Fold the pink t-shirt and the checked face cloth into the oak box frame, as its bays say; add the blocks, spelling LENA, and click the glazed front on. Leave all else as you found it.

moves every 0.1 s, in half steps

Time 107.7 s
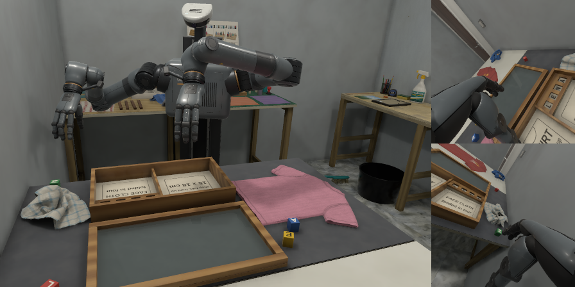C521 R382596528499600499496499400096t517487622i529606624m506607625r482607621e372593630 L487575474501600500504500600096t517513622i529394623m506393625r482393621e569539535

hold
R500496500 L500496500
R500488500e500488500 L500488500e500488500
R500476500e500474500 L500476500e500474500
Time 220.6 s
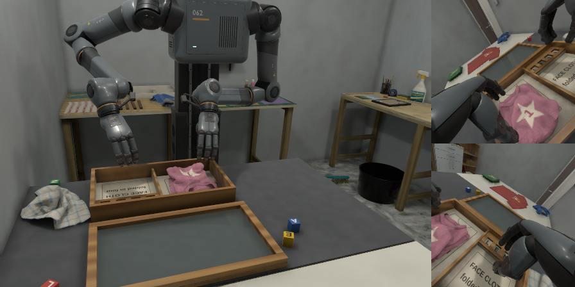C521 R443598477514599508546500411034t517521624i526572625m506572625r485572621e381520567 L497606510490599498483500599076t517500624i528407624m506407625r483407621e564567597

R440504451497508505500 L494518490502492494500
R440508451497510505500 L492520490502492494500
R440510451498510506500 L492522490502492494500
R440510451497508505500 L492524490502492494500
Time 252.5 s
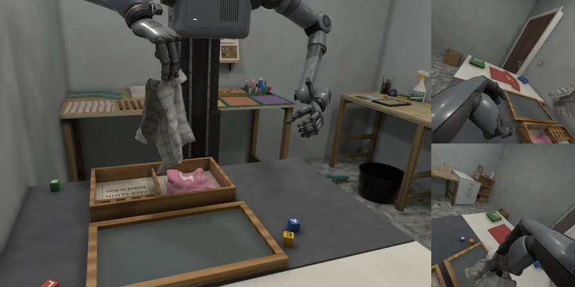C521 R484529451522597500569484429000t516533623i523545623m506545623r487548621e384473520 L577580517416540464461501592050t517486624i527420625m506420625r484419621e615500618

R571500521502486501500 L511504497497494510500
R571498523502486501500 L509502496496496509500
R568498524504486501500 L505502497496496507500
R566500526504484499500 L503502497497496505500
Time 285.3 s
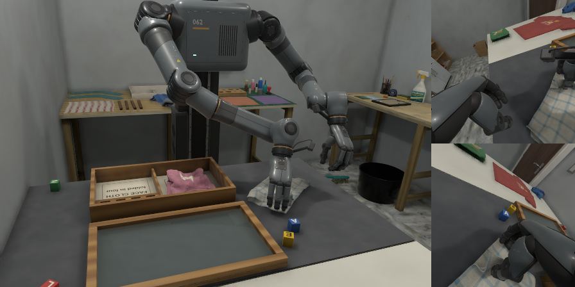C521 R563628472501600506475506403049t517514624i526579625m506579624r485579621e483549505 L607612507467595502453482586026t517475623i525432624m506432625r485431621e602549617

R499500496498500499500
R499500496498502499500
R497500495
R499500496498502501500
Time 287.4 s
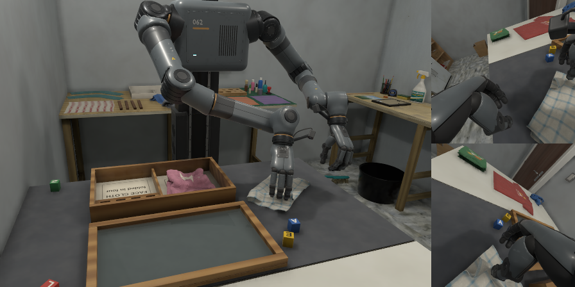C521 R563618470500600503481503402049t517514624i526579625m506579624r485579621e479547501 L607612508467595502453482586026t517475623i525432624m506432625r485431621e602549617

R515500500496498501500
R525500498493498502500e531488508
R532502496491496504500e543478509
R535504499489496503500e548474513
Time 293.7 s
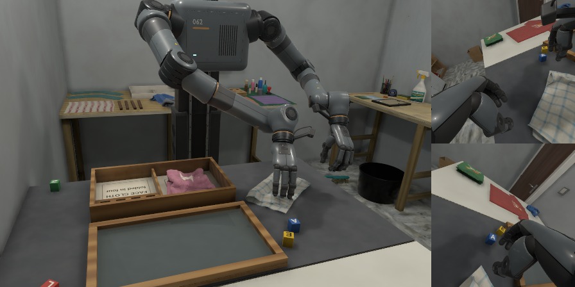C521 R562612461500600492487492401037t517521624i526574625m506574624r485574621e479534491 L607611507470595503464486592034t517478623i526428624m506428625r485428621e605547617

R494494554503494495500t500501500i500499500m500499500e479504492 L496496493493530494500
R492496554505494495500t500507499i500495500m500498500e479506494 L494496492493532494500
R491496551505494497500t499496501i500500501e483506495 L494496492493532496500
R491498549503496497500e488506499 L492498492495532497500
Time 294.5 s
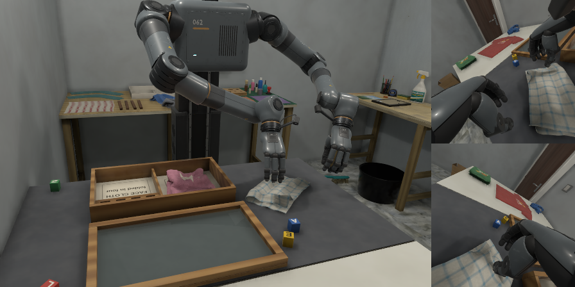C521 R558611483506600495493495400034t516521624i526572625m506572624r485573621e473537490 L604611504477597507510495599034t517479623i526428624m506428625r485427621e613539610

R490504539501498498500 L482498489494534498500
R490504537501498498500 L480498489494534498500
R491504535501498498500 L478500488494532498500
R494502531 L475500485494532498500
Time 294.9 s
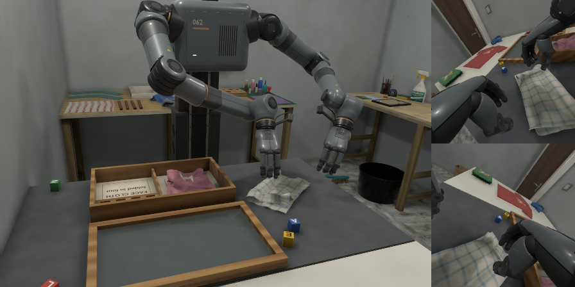C521 R556611491508600495494495400034t516521624i526572625m506572624r485573621e472539491 L600610501480598508535500594034t517479623i526428624m506428625r485427621e615539605

R494504531e503502503 L471502484495532497500
R494506530 L466502481495534497500
R495506528 L462504478495532497500
R495506526502502501500 L459506477495532497500
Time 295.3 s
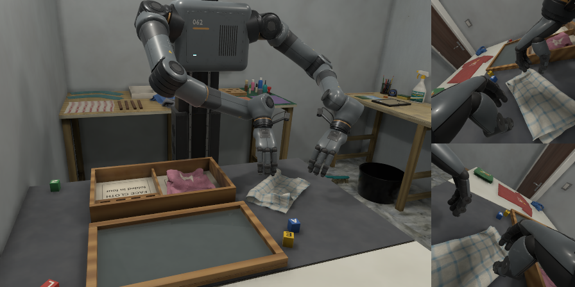C521 R555613497508600495494495400034t516521624i526572625m506572624r485573621e472541492 L593611497485598508557502582034t517479623i526428624m506428625r485427621e615541597

R494506521 L454508478495532497500
R497508518500502500500 L454510480495530497500
R500512516 L451516483493528496500
R501518513499502502500 L454524488493524496500
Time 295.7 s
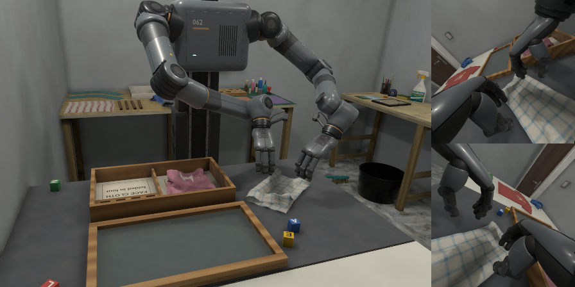C521 R555615501508600495493496400034t516521624i526572625m506572624r485573621e473543494 L583614493489599507574503567034t517479623i526428624m506428625r485427621e613545589

R500520508 L457528491493520496500
R501516504499502502500 L464526495493514496500
R501512502 L474520495495508497500
L486512498498504499500
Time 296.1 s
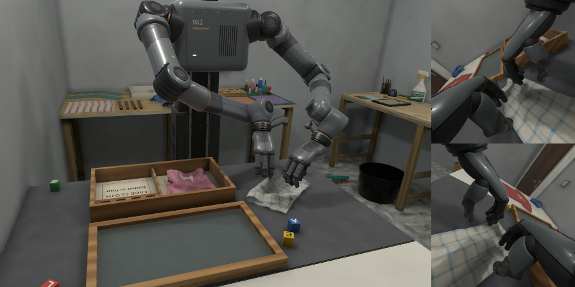C521 R555618503506600495492495400034t516521624i526572625m506572624r485573621e475545496 L575619491492600503582504558034t517479623i526428624m506428625r485427621e611549586

R500502500
L500500500500500500500
hold
hold
R500504500 L499504502
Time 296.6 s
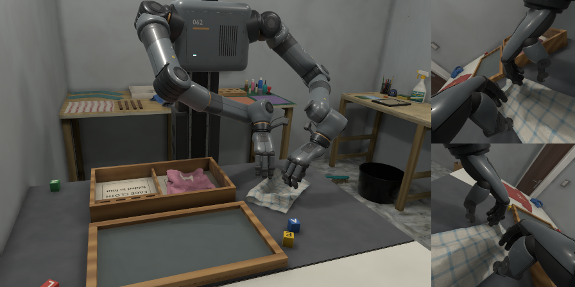C521 R555619503506600495492496400034t516521624i526572625m506572624r485573621e475545496 L575620491492600503582504557034t517479623i526428624m506428625r485427621e610549585

R501508498 L499508502
R502514494 L498514501
R502518492 L498518501
R502520494501500502500e507500504 L499522504498500499500
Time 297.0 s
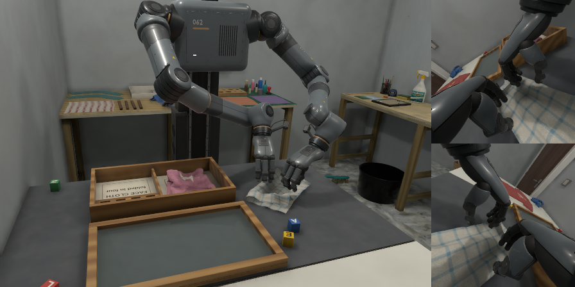C521 R555622501506600495492496400034t516521624i526572625m506572624r485573621e475546497 L575623492492600503582504557034t517479623i526428624m506428625r485427621e610550585

R502522494e507500504 L501522504
R501522496e505504505 L499522502
R501522498e504506507 L500524500
R500520500 L501522498
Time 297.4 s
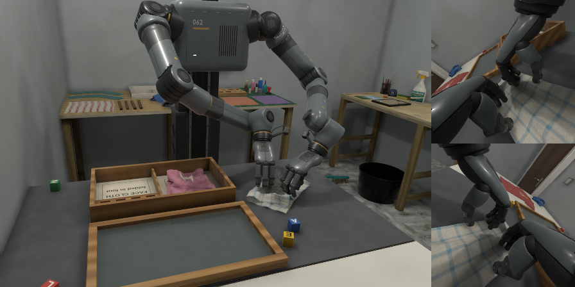C521 R555627501505600496492496400034t516521624i526572625m506572624r485573621e476546498 L575628492492600503582505557034t517479623i526428624m506428625r485427621e608552585

R500520500 L498518499
R500516500 L500514500
R500510500 L500510500
L500506500
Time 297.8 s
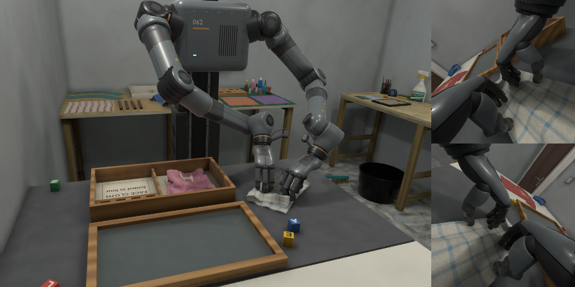C521 R556630501505600496492496400034t516522624i526572625m506572624r485573621e477548500 L575631492492600502582505557034t517479623i526428624m506428625r485427621e607553584

R498502499
R498502499
hold
hold
R500504500 L500504500501500498500
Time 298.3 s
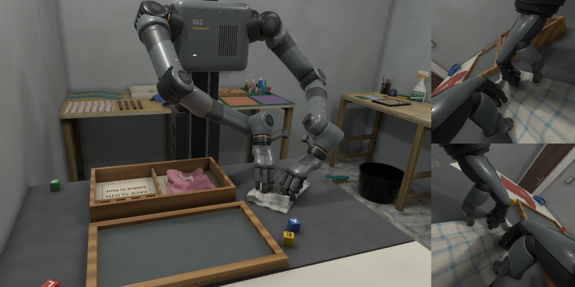C521 R555630501505600496492496400034t517522624i526572625m506572624r485573621e477548500 L575631492493600502582505557034t517479623i526428624m506428625r485427621e607553584

R500506500 L500506500
hold
Rt501499500 L500506500
Lt500500501
hold
R501506498t500502500i500497500m500498500r500498500 Lt500497500i500502500m500503500r500504500
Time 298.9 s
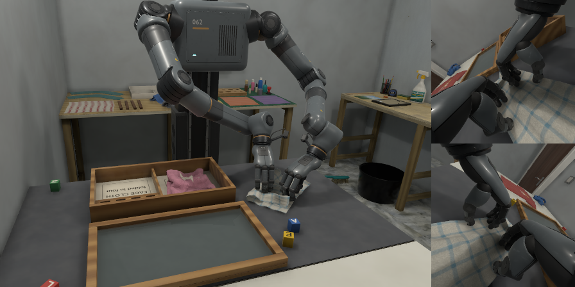C521 R555630501505600496492496400033t517522623i526572625m506572624r485573621e477548500 L575631492494600503582503557034t517479624i526428624m506428625r485427621e607553584

Rt500504500i500495500m500496500r500496500 Lt500494500i500504500m500505500r501506500
Ri500495500 Lm500505500
Ri499495500m500496500r500496500 Lt500494500i500504500m500505500r501506500
Rt500504500i499495500m500496500r500496500 Lt500494500i500504500m500505500r501506500
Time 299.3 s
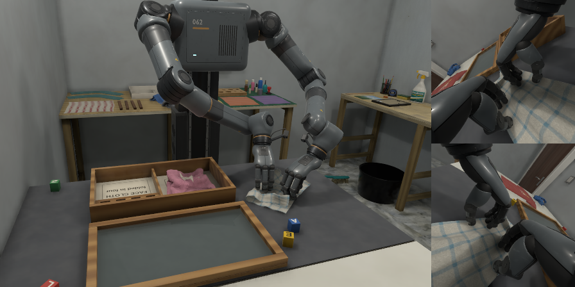C521 R556630501505600496492497400026t516524623i525566625m506567624r486568621e477548500 L575631492494600503582503557025t516475624i525433624m506434625r486435621e607553584

Ri499495500m500496500r500496500 Lt500494499i500504500m500505500r501506500
Rt501505500i499494500m500496500r500496500 Lt500493499i500504500m500505500r501506499
Rt501505500i499494500m500496500r500496500 Lt500493499i500504500m500506499r501506499
Rt501505500i499494500m500496500r500496500 Li500504500m500506500r501506500
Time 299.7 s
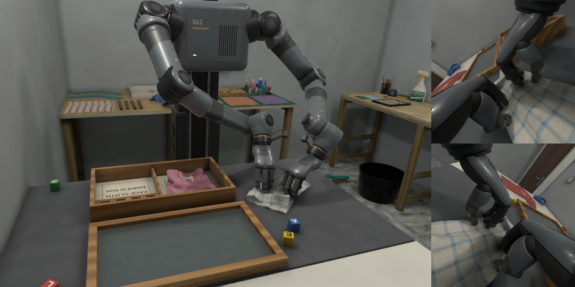C521 R556630501506600496492497400018t516526624i525559625m506562624r486563621e477548500 L575631492494600503582503557015t516470624i525437625m506441624r486443621e607553584

Rt500506500i499494500m500496501r500496500 Lt501495500i500504500m500505500
Rt500506500i499494500m500496501r500496500 Lt501495500i500505500m500505500r500505500
Rt500507500i499493500m500495500r500496500 Lt501495500i500505500m500506500r501506500
Rt500507500i499493499m500494500r500496500 Lt500494500i500505500m500506500
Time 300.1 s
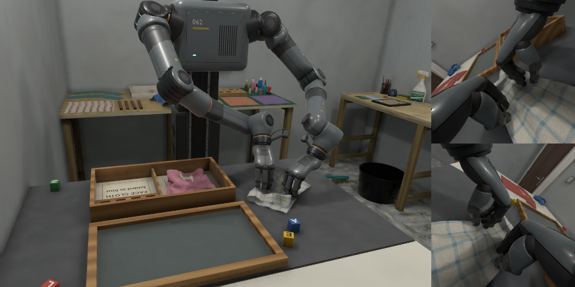C521 R556630501506600496492497400008t516530624i524552625m506557625r486558621e477548500 L575631492494600502582504557005t517466624i524443625m506446625r487449621e607553584

Rt500508500m500494500r500496500 Lt500494500i500505500m500506500r500505500
Rt501503499m500494500r500496500 Lt500494500i500505500m500506499
Rm500494499r500496500 Lt500493499i499506500m500501499
Rt501506499i500501500m500498499r500495500 Lt500497499i499506499
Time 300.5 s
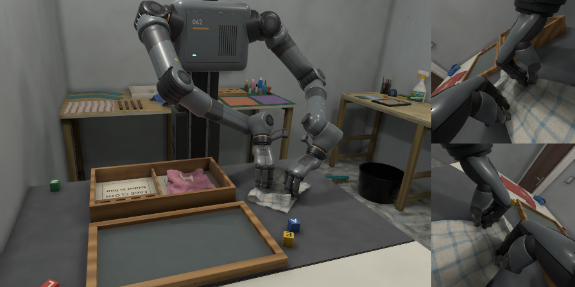C521 R555630501506600496492496400001t517532624i524548624m506551625r487553621e477548500 L575631492494600502582504557000t517464625i524447626m506448626r487453621e607553584

Rt501516496i500495498m500497498r501494500 Lt501490497i500504498m500504498
Rt502526492i499490496m500495497 Lt502481493i499509496m500508497
Rt503530487i499486493m500493496 Lt503472489i499512494m500511496
Lt503472487i499513494m500511495
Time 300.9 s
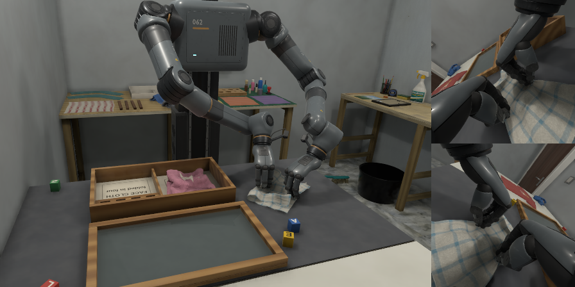C521 R556630501506600496492496400000t516539623i523545623m506552625r487548621e477548500 L575631492494600502582504557000t517460624i524451624m506449625r487453621e607553584

Rt504527488i499487494m500491496r500499500
hold
hold
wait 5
R499506498502502501500
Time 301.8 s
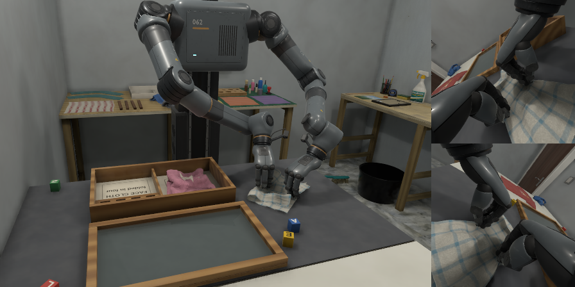C521 R556630501505600496492496400000t515540623i523546623m506552625r487548621e477548500 L575631492494600502582504557000t517460623i524451624m506449626r487453621e607553584

hold
hold
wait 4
R499496498501500498500 L500496500502500501500
R497486497 L500486500504498501500
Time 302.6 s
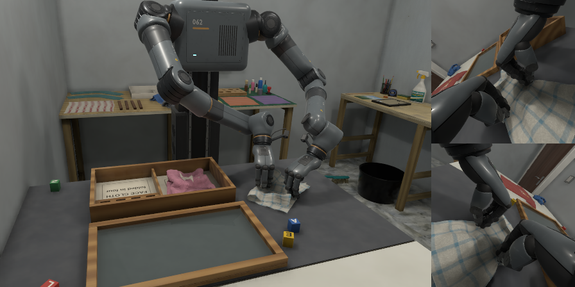C521 R555630501506600496491497400000t515540623i523546623m506552625r487548621e477548500 L575631492493600503582504557000t516459623i524451624m506449626r487453621e607553584

R499478498499502498500 L501480498
R500476500499504496500 L501476498501498502500
R499476502 L502474501503498503500
R500476500501502498500e497488489 L502476501
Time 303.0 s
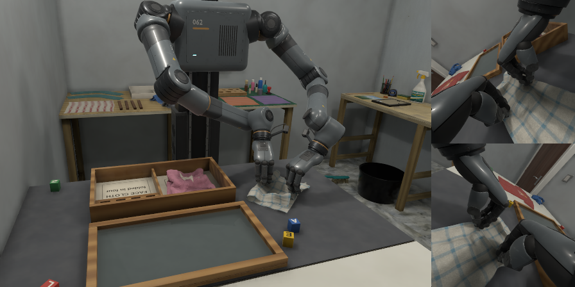C521 R555625500508600496489497401000t514540623i523546623m506552625r487547621e475547498 L575627492492600504581504559000t516458623i524451624m506448626r487453621e609551585

R500476500501502498500 L501476498502498501500
R500478500499502498500 L498478499501498502500
L500486500501498502500
R500496500 L499496502
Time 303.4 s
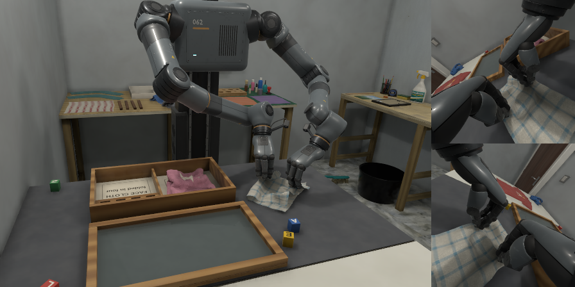C521 R555620501509599495488497401000t514540623i523546623m506552625r487547621e474545497 L575622492491599506580504560000t516458623i524451624m506448626r487453621e610550585

hold
hold
hold
R498498499500502500500t505522491i499491496m500493496r500503501 L505498495502498501500t504477490i499510495m500509495r500498500
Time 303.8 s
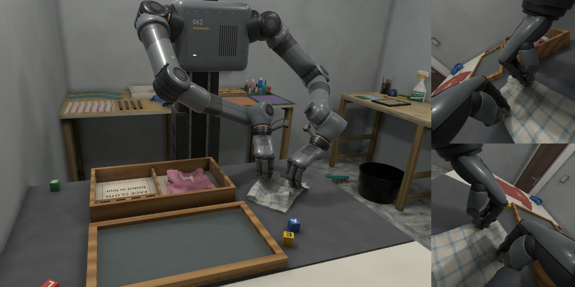C521 R555620501509599495488496401000t514540623i523546623m506552625r487548621e474545497 L575622492491599506580504560000t516458623i524451624m506448626r487453621e610550585

R500498500502504501500t503500499i501510502m500511500r499516503 L512494493503498503500t502496497i501492501m500495498r499490501
R500498500501504502500t500473502i503535504m500527501r497534502 L514492493503498503500t501517501i502480502m500484499r498474501
R500498500499504502500t499460501i504544501m500538500r496542499 L514494493503496503500t501524501i502475501m500476499r498473500
R500498500499504502500t501464500m500529499r497530497 L514494493505496503500t500529502i502482500m500480500
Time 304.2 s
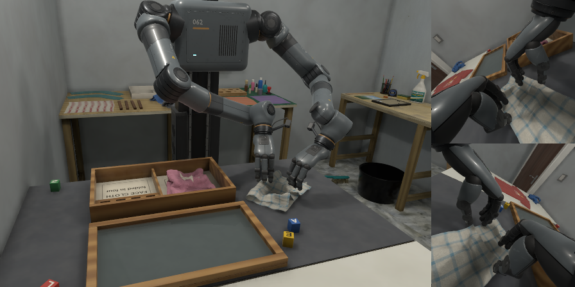C521 R555620501508600495485497401052t514513625i526580628m506583626r484585623e475546497 L578620490488599509578504562028t517474624i526430626m506430625r485428622e610549584

R500498500499506502500m500516498 L512494493505496503500t500517500i501486499m500487499
Ri501508498m500506499 L510494492503496503500m500493500r499494499
R501500498501504502500t501498500r500501500 L512496495503498503500m500496500
R501500498501504502500 L510496494503498503500r500497500
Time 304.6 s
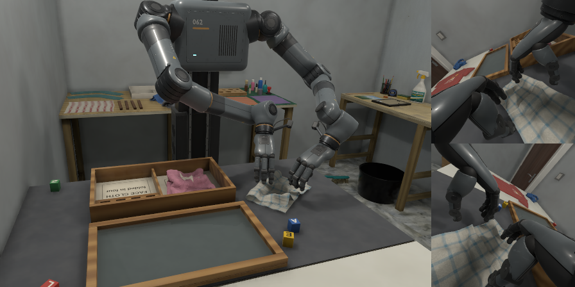C521 R555620500506600496481497402076t516501623i528592625m506593625r483593621e476546498 L580619489486598512577504564050t517486623i527420625m506420625r484420621e610549582

R502500501499504502500 L510496494503496503500
R500500500499506502500 L510496494503496503500
R500500500502506501500 L509496496503496503500
R500502500502506501500 L509498496503494503500
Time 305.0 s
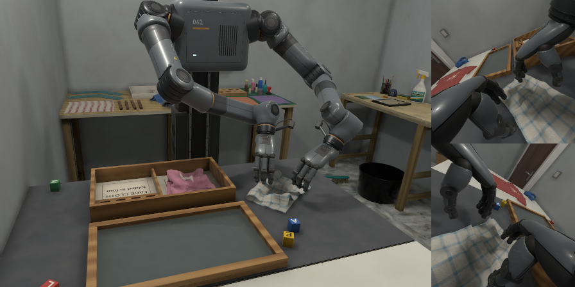C521 R556620500505600496478497403076t517501624i528593625m506593625r483593621e477547499 L582618488483598514575504567050t517487623i527420625m506420625r484419621e611548580

R500504500501506502500 L509498496503494503500
R500506500499506502500 L509498496503494503500
R501508498499506502500 L509498496503494503500
R501508498501506502500 L509498498503494503500
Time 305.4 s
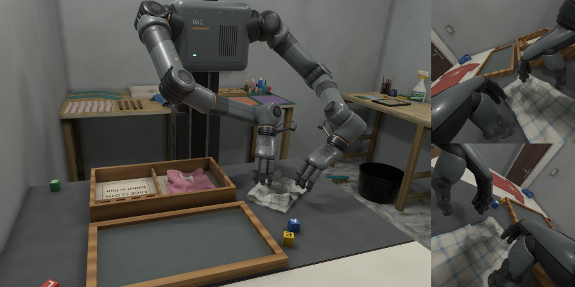C521 R556621500503600496473497404076t517501624i528593625m506593625r483593621e478548501 L584618487480597515571504570050t517487623i527420625m506420625r484420621e611548580

R500508500502506501500 L507498498503494503500
R500508500502506501500 L505498497501494502500
R500508500501504502500 L503498497501496502500
R500510500499502502500 L502500499501496502500
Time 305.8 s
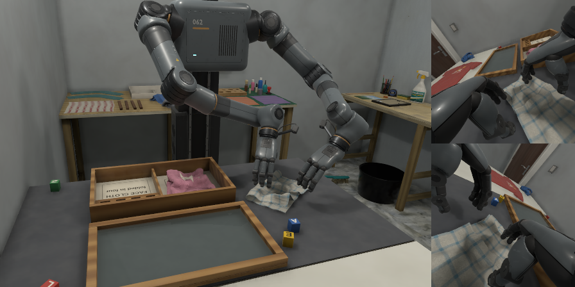C521 R555623500502600497470498405076t517501624i528593625m506593625r483593621e479549502 L585618487478596516568504573050t517487623i527420625m506420625r484420621e611548579

R500512500 L502500499
R500512500
R500512500 L502500501
R500514500e506500502 L500500500501498498500
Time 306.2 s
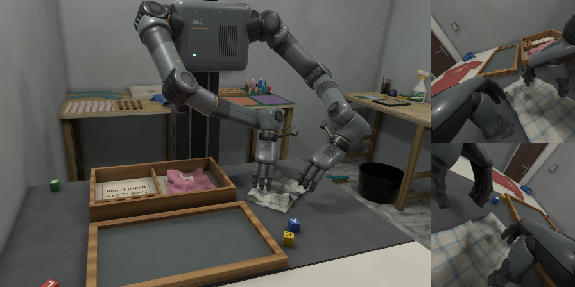C521 R556625500502600497470498405076t517501624i528593625m506593625r483593621e480549503 L586618487477596516568504573050t517487623i527420625m506420625r484420621e611548579

R500516500e506500502 L500500500
L500500500
hold
hold
R498506499
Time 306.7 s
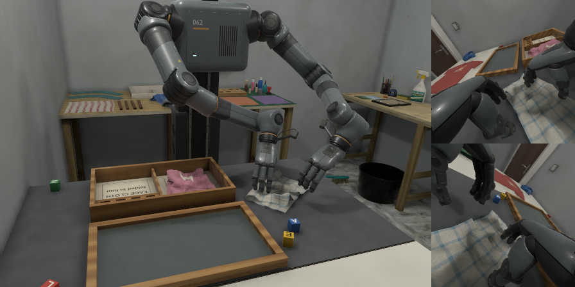C521 R556628500502600497470498405076t517501624i528593625m506593625r483593621e481549504 L586618487478596516567503574050t517487623i527420625m506420625r484420621e611548580

R500512500
R499516502
R499514502
R499508502
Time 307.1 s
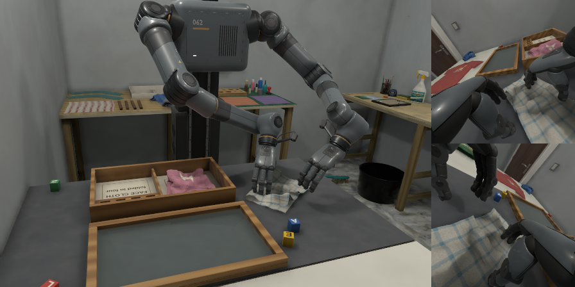C521 R556630500502600497470498405076t516501624i528593625m506593625r483593621e481550505 L586618487478596516567503574050t517487623i527420625m506420625r484420621e611548580

hold
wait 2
Rt500505500i500496500m500494500r501494500
Rt500510500i499490500m500489500r501489500
Rt500511500i499489500m500488500r501488500
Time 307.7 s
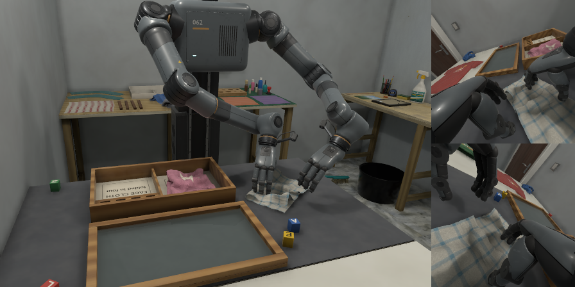C521 R556630500502600497470498405070t516503624i527588625m506589624r484588621e481550505 L586618487478596516567503574050t517487623i527420625m506420625r484420621e611548580

Rt501512500i499489500m500488500r501488500
R499506498t501511500i499489500m500488500r501488500
Rt501511500i499488500m500488500r501488500
Rt501511500i499488500m500488500r501493500
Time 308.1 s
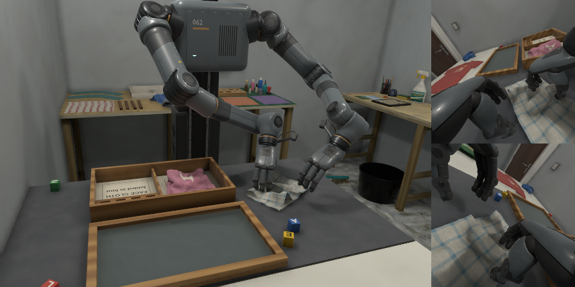C521 R556630500503600497470498405047t516511624i526575625m506574624r485572621e481550505 L586618487478596516567503574050t517487623i527420625m506420625r484420621e611548580

Rt500511500i499493499m500495500r500495500
Rt500511500i500495499m500495500r500497500
Rt500512500
Rt501509498i499494499m500497499r501493500
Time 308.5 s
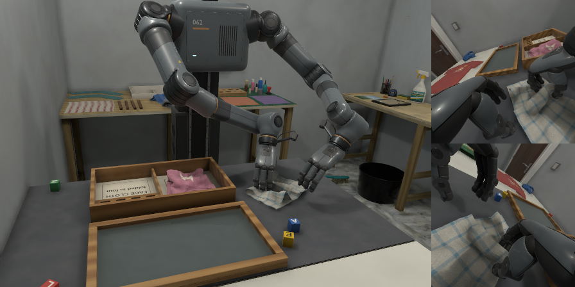C521 R556630500503600498470499405032t516518624i525567624m506567624r486567621e481550505 L586618487478596516567503574050t517487623i527420625m506420625r484420621e611548580

Rt502520495i499487497m500493498r501492500
Rt503527492i499483495m500491497r501492500
Rt502521494i499487496m500492498
Rt501509498i499494499r500496500
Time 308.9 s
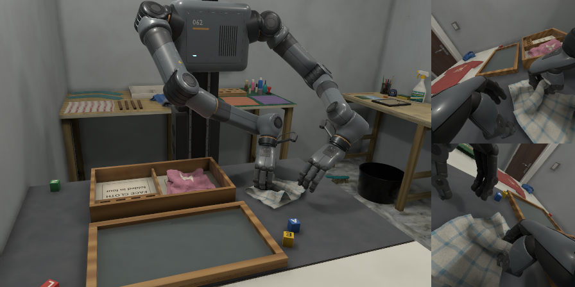C521 R556631500502600497470498405002t518538620i524554621m506559622r486559621e481550505 L586618487478596516567503574050t517487623i527420625m506420625r484420621e611548580

Rt500502500i500496500m500497501r500496500
Rt500498501i500498501m500498501r500496500
Rt500497502m500498501r500496500
Rt500497502i500499501m500498501r500496500
Rt500497502i500500501
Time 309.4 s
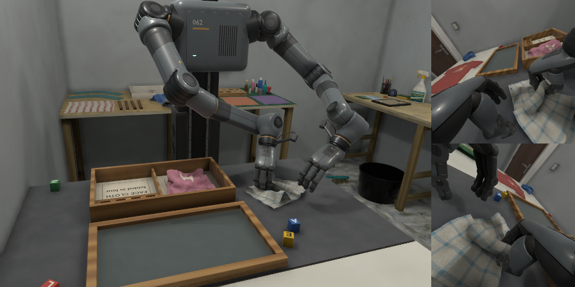C521 R556630500502600497470498405003t517535622i524553623m506557624r487553621e481550505 L586618487478596516567503574050t517487623i527420625m506420625r484420621e611548580

Rt500502500i500497500m500497500r500497500
R499502502t501511496i499492497m500494498r500497500
Rt502521492i499486494m500491497
Ri499486494r500498499
Rt502521491m500492497r500498499
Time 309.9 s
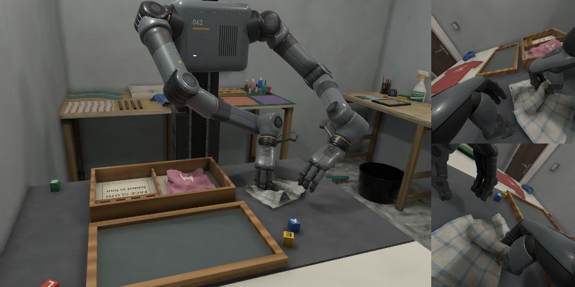C521 R556630500502600497470498405001t517536622i524552624m506554624r487549621e481550505 L586618487478596516567503574050t517487623i527420625m506420625r484420621e611548580

Rt502522491i499485494m500492497
Rm500491497
R499502502501500498500t502523491i499484494
R498500501499500496500i499484493m500491496
R498500501498498491500t503525490i499483493m500491496
